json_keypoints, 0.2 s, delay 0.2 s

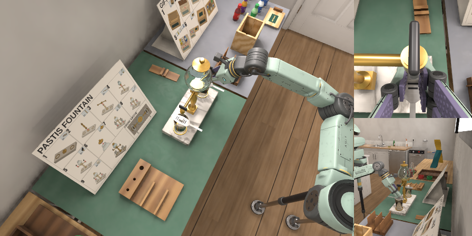R 712 -371 144, 58 -8 -81, -15 -99 0, 15. Base. Camera 668 232 961, 11 -42 -90, -94 -34 4
{"arm": {"points": [641.7, -361.0, 241.0, 714.4, -353.9, 144.2, 709.2, -388.3, 144.1]}, "base": [0.0, 0.0, 0.000]}

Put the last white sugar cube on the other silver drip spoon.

{"arm": {"points": [641.7, -360.0, 239.7, 716.5, -343.3, 143.2, 708.1, -398.7, 143.4]}, "base": [0.0, -0.1, 0.000]}
